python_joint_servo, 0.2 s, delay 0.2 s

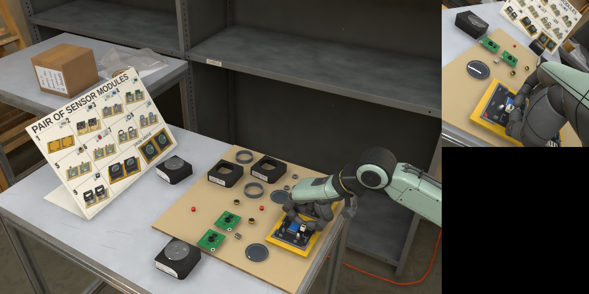R joints 10 -12 120 -3 -69 6, 497 -62 57, 4 0 -100, 97 -26 4, 0, tips 22 43 128, 25 68 131, 8 54 76, -14 51 67. Torso joints 832. Base. Camera 416 696 829, 30 -76 -58, -94 -34 -3
arm.servo_j([0.168, -0.206, 2.096, -0.058, -1.208, 0.097])
arm.gripper.move(0.000)
arm.move_thumb(0.022, 0.043, 0.128)
arm.move_index(0.025, 0.068, 0.131)
arm.move_middle(0.008, 0.054, 0.076)
arm.move_ring(-0.014, 0.051, 0.067)
torso.move(0.832)
base.move(0.000, 0.000, 0.000)

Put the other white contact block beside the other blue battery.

arm.servo_j([0.174, -0.228, 2.075, -0.078, -1.171, 0.115])
arm.move_thumb(0.023, 0.049, 0.125)
arm.move_index(0.026, 0.062, 0.128)
arm.move_ring(-0.013, 0.051, 0.067)
